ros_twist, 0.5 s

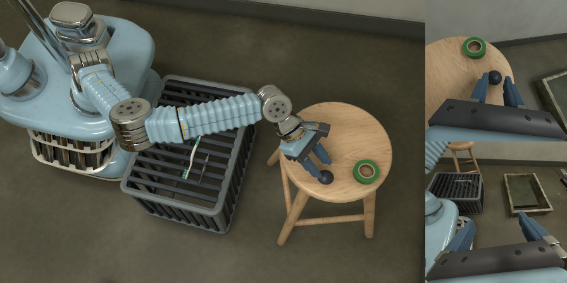R 438 -18 641, 6 76 -65, 98 9 19, 94. L 182 890 497, 26 61 -75, 92 -39 0, 34. Camera 568 849 1441, -37 -23 -90, -28 95 -13

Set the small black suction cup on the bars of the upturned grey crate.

right_twist: {linear: {x: 0.000, y: 0.000, z: 0.000}, angular: {x: 0.00, y: 0.00, z: 0.00}}
right_gripper: {position: 0.094}
left_twist: {linear: {x: 0.002, y: 0.013, z: -0.006}, angular: {x: -0.02, y: 0.00, z: 0.01}}
left_gripper: {position: 0.034}
